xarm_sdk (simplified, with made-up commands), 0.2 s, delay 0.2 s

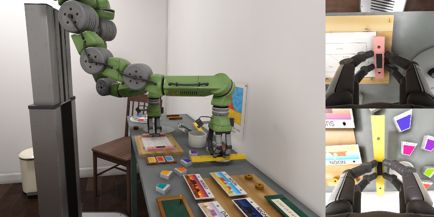R 608 -315 63, 1 0 -100, -17 99 0, 9, tips 18 -11 143, 18 14 145, -18 14 145, -18 -14 145. L 360 22 35, 0 0 -100, -14 99 0, 21, tips 18 17 145, 18 -21 146, -18 -19 146, -18 18 146. Base. Camera 381 -1184 413, 2 98 -20, 100 -2 1
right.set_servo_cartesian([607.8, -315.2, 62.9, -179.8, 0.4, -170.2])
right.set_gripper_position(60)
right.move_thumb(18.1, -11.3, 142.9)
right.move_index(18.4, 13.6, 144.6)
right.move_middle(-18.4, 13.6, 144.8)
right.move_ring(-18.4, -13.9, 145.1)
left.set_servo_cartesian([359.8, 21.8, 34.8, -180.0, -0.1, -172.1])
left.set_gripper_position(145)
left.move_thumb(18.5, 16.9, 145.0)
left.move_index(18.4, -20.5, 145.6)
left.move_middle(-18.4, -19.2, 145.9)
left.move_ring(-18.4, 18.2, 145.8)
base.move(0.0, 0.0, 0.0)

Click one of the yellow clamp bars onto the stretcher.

right.set_servo_cartesian([536.5, -259.4, 95.5, -180.0, 0.0, -147.6])
right.set_gripper_position(0)
right.move_thumb(18.3, 25.1, 114.2)
right.move_index(18.4, -38.5, 94.5)
right.move_middle(-18.4, -39.8, 93.1)
right.move_ring(-18.4, 40.1, 92.7)
left.set_servo_cartesian([378.6, 37.6, 78.5, -180.0, -0.2, -164.2])
left.set_gripper_position(176)
left.move_thumb(18.4, 20.7, 145.7)
left.move_index(18.4, -21.6, 144.6)
left.move_middle(-18.4, -22.3, 145.7)
left.move_ring(-18.4, 21.6, 145.6)
